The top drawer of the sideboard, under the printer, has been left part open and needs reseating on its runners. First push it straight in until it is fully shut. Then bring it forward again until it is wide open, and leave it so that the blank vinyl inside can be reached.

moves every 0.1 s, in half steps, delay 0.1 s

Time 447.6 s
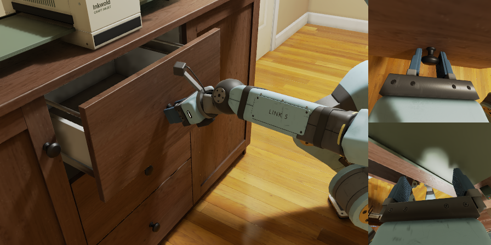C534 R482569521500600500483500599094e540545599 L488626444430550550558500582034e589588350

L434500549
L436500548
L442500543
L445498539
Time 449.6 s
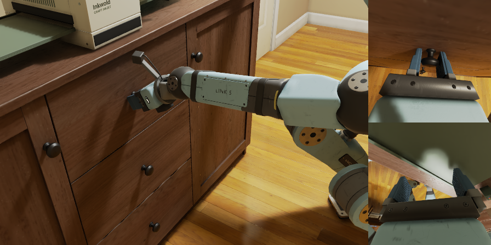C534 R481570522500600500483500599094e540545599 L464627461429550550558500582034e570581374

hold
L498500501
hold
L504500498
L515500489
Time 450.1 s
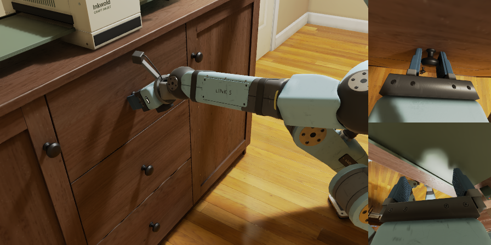C534 R481569522500600500483500599094e540545599 L464627461429550550558500582034e570581374

L529500481
L540500472
L548500466
L553500461
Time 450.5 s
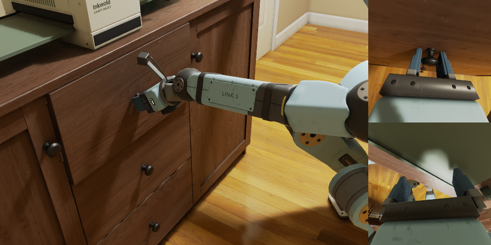C534 R481570522500600500483500599094e540545599 L468626458429550550558500582034e573583370

L560500458
L565500454
L569500452
L571500452
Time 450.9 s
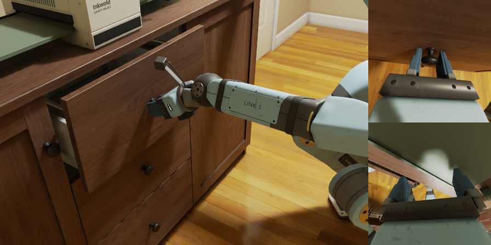C534 R481570522500600500483500599094e540545599 L479626450429550550558501582034e581587359

L571500452
L569500452
L569500452
L571500452
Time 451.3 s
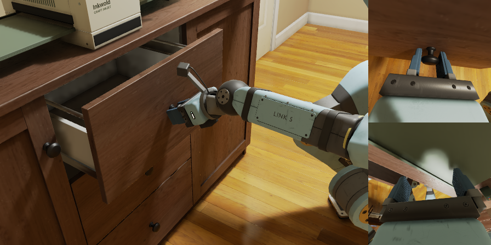C534 R481570522500600500483500599094e540545599 L492626441429550550558501582034e592589348

L570502450
L571502452e559490446
L571502452
L571502452
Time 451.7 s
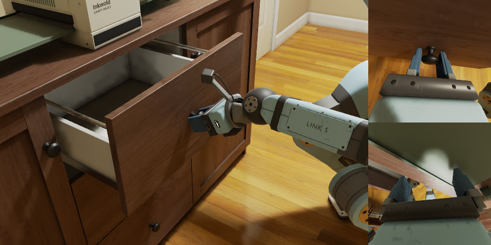C534 R481570522500600500483500599094e540545599 L505626432429550550558500581034e604589338

L570502450
L571502452
L571502452
L571502452
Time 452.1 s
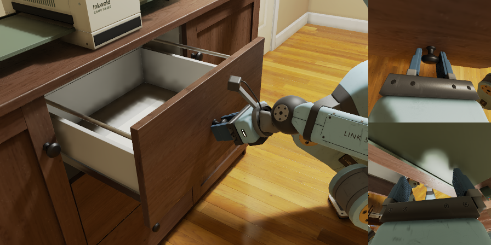C534 R481570522500600500483500599094e540545599 L518626423429550550558500582034e616586329

L569502452
L563502455
L555502461
L544502470
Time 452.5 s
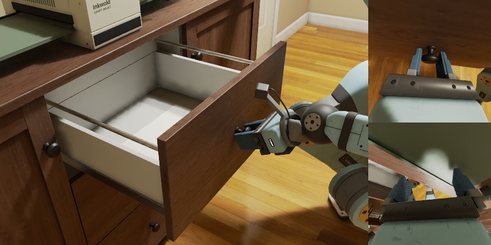C534 R481570522500600500483500599094e540545599 L529626414429549550558500581034e629583321

L532502479
L520502487
hold
hold
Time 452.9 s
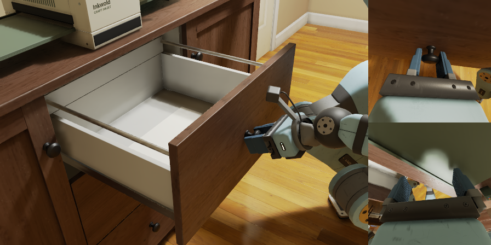C534 R481570522500600500483500599094e540545599 L533626412429550550558500581034e634580319

L514502492
L519502488
L522502486
L522502486
L522502486
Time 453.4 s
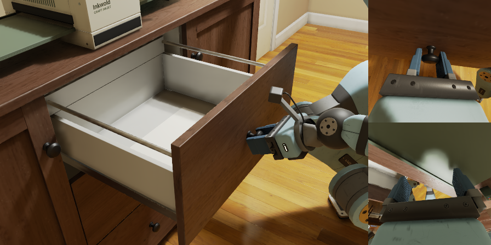C534 R481570522500600500483500599094e540545599 L534626411429550550558500581034e635580318

L522502486
L522502486
L522502486
L522502486
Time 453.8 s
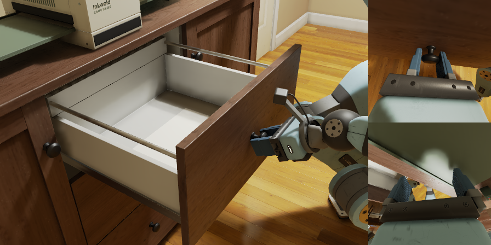C534 R481570522500600500483500599094e540545599 L536626410429550550558500582034e637579317

L522502486
L522502486
L522502486
L522502486
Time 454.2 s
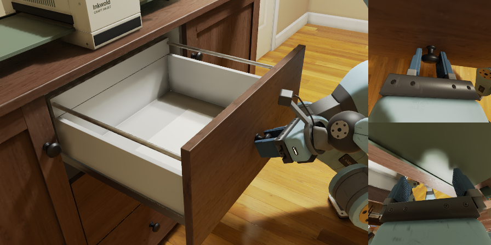C534 R481570522500600500483500599094e540545599 L538626408429550550558500581034e639578316

L500500500500500500500
hold
L495500504
hold
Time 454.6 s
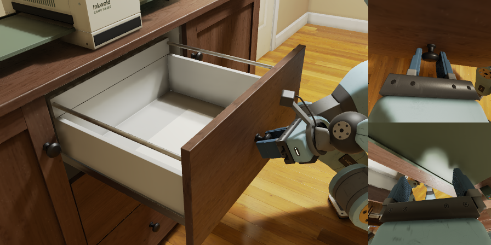C534 R481569521500600500483500599094e540545599 L539626408429550550558500582034e640578316

L497500503
hold
L500500500
hold
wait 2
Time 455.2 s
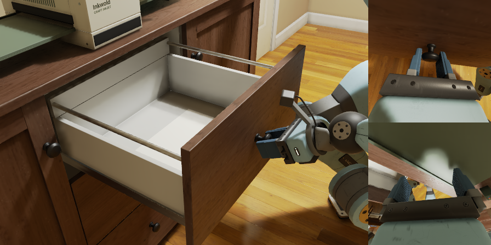C534 R481569522500600500483500599094e540545599 L539626408429550550558500582034e640578316

L500500500500500500521
hold
hold
hold
L505500496500500500539
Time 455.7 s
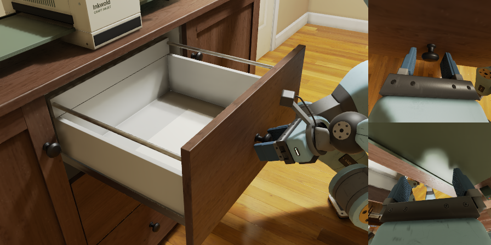C534 R481569522500600500483500599094e540545599 L539626408429550550558500582055e640578316

L522496486
L541490473
L555486461
L560486456
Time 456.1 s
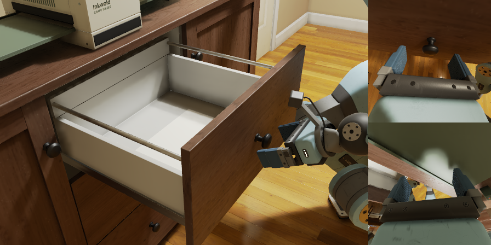C534 R481570522500600500483500599094e540545599 L543625405429550550558500582094e645575314

L550490465
L533494477
L515496489
hold
